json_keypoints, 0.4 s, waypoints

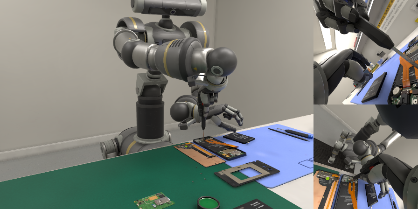R 675 -137 98, -8 10 -99, -92 38 11, 1, tips 13 33 104, 22 48 106, 5 46 105, -8 36 47, -19 35 43. L 705 -28 49, 63 53 -56, -52 -25 -82, 19, tips 13 -24 104, 20 -55 105, 6 -55 105, -8 -34 56, -18 -32 50. Camera 1250 -619 298, -86 46 -23, 48 88 0
{"right": {"points": [684.2, -149.2, 216.8, 684.4, -141.3, 96.6, 665.1, -133.4, 98.9], "thumb": [12.9, 33.1, 103.7], "index": [21.5, 47.5, 106.1], "middle": [5.3, 45.8, 105.0], "ring": [-8.2, 36.4, 47.1], "little": [-18.7, 35.2, 42.9]}, "left": {"points": [629.1, -92.1, 117.1, 694.9, -33.2, 33.6, 715.0, -23.5, 65.2], "thumb": [12.8, -23.7, 104.4], "index": [19.8, -55.3, 105.2], "middle": [5.8, -54.6, 105.5], "ring": [-8.4, -33.7, 55.6], "little": [-18.4, -32.5, 50.5]}}

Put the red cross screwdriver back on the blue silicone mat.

{"right": {"points": [684.2, -149.2, 215.3, 684.1, -141.2, 95.1, 665.4, -133.6, 97.4], "thumb": [12.8, 44.1, 98.9], "index": [18.7, 38.9, 103.0], "middle": [4.9, 40.3, 102.8], "ring": [-8.2, 36.5, 46.9], "little": [-18.4, 35.2, 42.9]}, "left": {"points": [629.1, -92.0, 117.1, 694.8, -33.2, 33.5, 715.0, -23.5, 65.3], "thumb": [13.1, -22.8, 104.4], "index": [20.5, -55.2, 105.0], "ring": [-8.4, -33.8, 55.1], "little": [-18.2, -32.4, 50.5]}}
